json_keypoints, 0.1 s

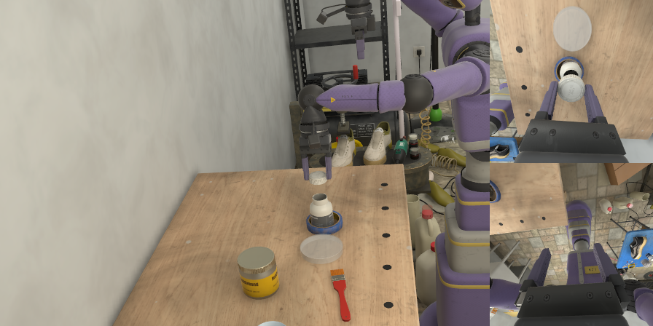R 326 41 1213, 0 0 -100, 0 -100 0, 68. L 432 388 1027, 0 26 -97, 100 -3 -1, 41. Camera 270 1564 1658, 24 -87 -44, -97 -20 -15
{"right": {"points": [326.1, 41.3, 1333.4, 326.0, 84.9, 1213.3, 325.9, -3.1, 1213.6]}, "left": {"points": [431.6, 356.8, 1143.2, 462.3, 386.8, 1027.1, 401.3, 388.4, 1027.4]}}

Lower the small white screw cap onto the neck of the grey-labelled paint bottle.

{"right": {"points": [325.6, 40.9, 1333.7, 325.5, 84.8, 1213.6, 325.4, -3.2, 1213.7]}, "left": {"points": [431.9, 356.5, 1137.7, 462.2, 387.4, 1021.9, 403.0, 387.6, 1021.6]}}
